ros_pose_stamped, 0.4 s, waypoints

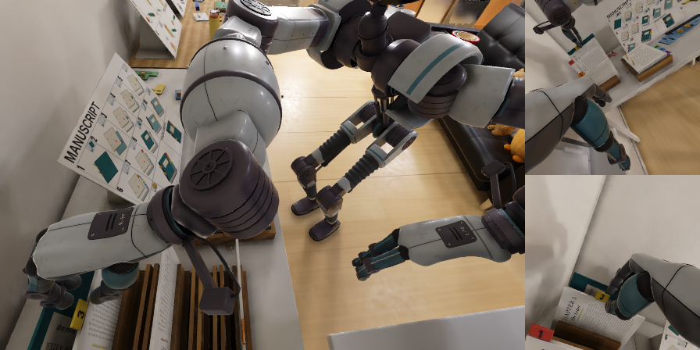R 955 305 251, 43 -4 -90, 81 -41 41, 15, tips 21 40 153, 30 76 154, 6 76 154. L 475 479 157, 0 0 -100, -92 39 0, 119, tips 22 14 152, 30 -130 154, 6 -130 154. Base. Camera 820 481 614, -37 -52 -77, -86 50 8
right_pose: {position: {x: 0.9550, y: 0.3045, z: 0.2512}, orientation: {x: 0.821, y: 0.525, z: 0.177, w: 0.135}}
right_gripper: {position: 0.0151}
right_thumb: {thumb_x: 0.0214, thumb_y: 0.0401, thumb_z: 0.1531}
right_index: {index_x: 0.0299, index_y: 0.0756, index_z: 0.1541}
right_middle: {middle_x: 0.0059, middle_y: 0.0756, middle_z: 0.1540}
left_pose: {position: {x: 0.4747, y: 0.4788, z: 0.1568}, orientation: {x: -0.553, y: 0.833, z: -0.001, w: 0.002}}
left_gripper: {position: 0.1190}
left_thumb: {thumb_x: 0.0215, thumb_y: 0.0136, thumb_z: 0.1519}
left_index: {index_x: 0.0299, index_y: -0.1296, index_z: 0.1536}
left_middle: {middle_x: 0.0058, middle_y: -0.1301, middle_z: 0.1545}
base: {forward: 0.0000, left: 0.0000, turn_left: 0.000}

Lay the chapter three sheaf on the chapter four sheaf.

right_pose: {position: {x: 0.9532, y: 0.3047, z: 0.2205}, orientation: {x: 0.821, y: 0.525, z: 0.177, w: 0.135}}
right_gripper: {position: 0.0152}
right_thumb: {thumb_x: 0.0215, thumb_y: 0.0399, thumb_z: 0.1531}
right_index: {index_x: 0.0297, index_y: 0.0761, index_z: 0.1541}
right_middle: {middle_x: 0.0060, middle_y: 0.0759, middle_z: 0.1547}
left_pose: {position: {x: 0.4750, y: 0.4789, z: 0.1565}, orientation: {x: -0.553, y: 0.833, z: 0.000, w: 0.002}}
base: {forward: 0.0000, left: 0.0001, turn_left: 0.000}
